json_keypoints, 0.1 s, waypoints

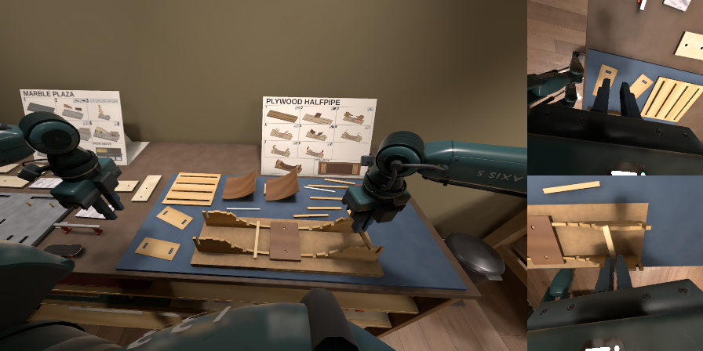R 423 -133 990, 0 -1 -100, 40 -92 1, 7. L 303 444 1012, 0 0 -100, 98 19 0, 18. Base. Head 15 41. Camera 111 21 1384, 73 19 -66, 25 -97 0
{"right": {"points": [423.4, -131.7, 1109.8, 417.4, -120.8, 989.7, 428.2, -145.2, 989.9]}, "left": {"points": [302.9, 444.2, 1132.3, 321.2, 447.4, 1012.2, 283.9, 440.2, 1012.4]}, "base": [0.0, 0.0, 0.000], "head": [0.255, 0.724]}

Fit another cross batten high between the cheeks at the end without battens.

{"right": {"points": [424.3, -96.4, 1098.7, 421.8, -87.8, 978.6, 426.6, -107.2, 978.8]}, "left": {"points": [302.2, 443.8, 1132.6, 320.5, 446.9, 1012.5, 283.2, 439.7, 1012.7]}, "base": [0.5, -0.5, 0.000]}
